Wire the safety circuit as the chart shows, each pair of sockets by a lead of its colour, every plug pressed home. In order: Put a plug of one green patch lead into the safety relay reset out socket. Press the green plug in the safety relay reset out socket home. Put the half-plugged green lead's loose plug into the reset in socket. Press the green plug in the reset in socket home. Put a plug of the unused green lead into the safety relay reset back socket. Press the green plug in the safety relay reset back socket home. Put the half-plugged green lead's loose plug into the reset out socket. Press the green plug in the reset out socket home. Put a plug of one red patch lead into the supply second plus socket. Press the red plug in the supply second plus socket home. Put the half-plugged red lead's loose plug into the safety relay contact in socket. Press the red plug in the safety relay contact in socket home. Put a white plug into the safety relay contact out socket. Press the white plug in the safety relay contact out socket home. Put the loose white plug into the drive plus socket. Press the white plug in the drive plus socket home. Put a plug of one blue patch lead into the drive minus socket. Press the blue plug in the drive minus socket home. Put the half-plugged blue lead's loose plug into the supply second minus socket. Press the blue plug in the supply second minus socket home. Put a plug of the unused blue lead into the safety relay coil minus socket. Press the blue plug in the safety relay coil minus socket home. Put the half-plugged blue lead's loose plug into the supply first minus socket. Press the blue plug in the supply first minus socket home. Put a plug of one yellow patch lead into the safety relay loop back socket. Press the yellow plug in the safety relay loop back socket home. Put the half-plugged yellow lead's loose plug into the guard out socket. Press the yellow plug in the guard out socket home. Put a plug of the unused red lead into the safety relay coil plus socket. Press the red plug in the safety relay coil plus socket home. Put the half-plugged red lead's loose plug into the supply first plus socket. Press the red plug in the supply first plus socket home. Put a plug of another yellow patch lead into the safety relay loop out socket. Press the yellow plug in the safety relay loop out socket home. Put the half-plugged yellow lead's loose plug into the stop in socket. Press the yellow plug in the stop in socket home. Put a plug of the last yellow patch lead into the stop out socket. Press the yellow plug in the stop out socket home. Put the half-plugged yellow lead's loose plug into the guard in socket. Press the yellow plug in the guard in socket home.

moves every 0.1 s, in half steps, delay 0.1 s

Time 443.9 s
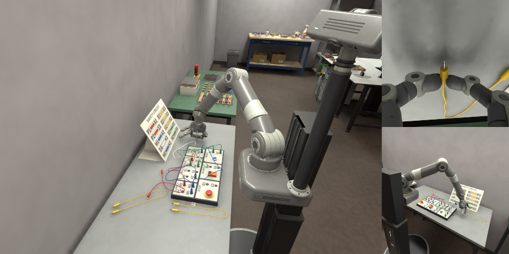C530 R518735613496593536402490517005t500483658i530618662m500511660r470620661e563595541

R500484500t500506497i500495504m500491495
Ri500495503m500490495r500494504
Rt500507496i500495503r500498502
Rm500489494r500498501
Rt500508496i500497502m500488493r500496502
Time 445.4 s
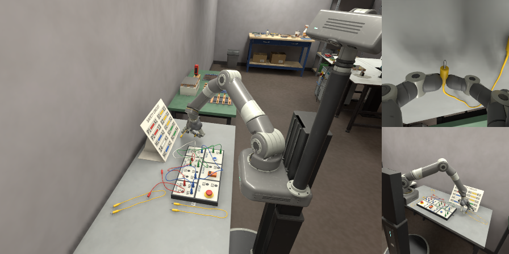C530 R517732615514594533421490561004t500483658i530605672m500511661r470604671e553598539

R496508501502534501500t500513492m500480487
R496508501500534500500
R497506501500528500500m500479486
R499504502500520500500t500514491i500499500m500478485
R500512500500514500500
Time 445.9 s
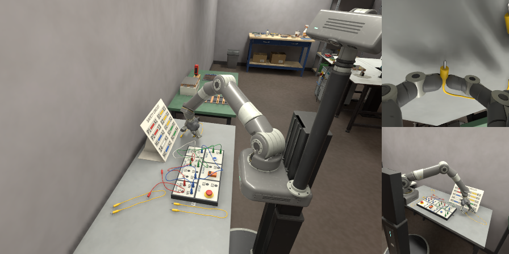C530 R516734615523594527446490583004t500483658i530607670m500511661r470607670e547604540

R500524500t500515490i500498501m500477484r500498501
R500532500t500514491i500496503m500478485r500495503
R499524502t500512493i500494504m500481488r500493504
R500514500i500492504r500493504
Rt500513492m500480487r500493504
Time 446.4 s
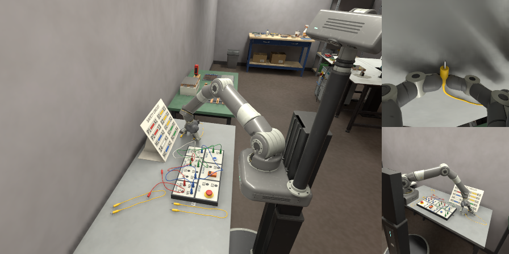C530 R516740616525594525451490587004t500483658i530604672m500511661r470603672e545609541

Rt500515490i500493504m500476484
Rt500517489i500492504m500473481r500496502
Rt500518488m500472480r500498501
Rt500509494i500496502m500485491r500500499
Rt500500499i500501500m500499500r500501499
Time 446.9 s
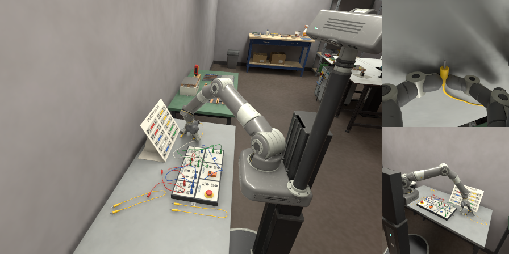C530 R516740616524594526451488586004t500483658i530603672m500511661r470596676e545609541

Rt500498500m500502500
Rt500497500m500503500
Rt500496500i500499500m500505500r500501500
Rt500492500i500503498m500510500r500509496
Rt500495500i500511492r500518490
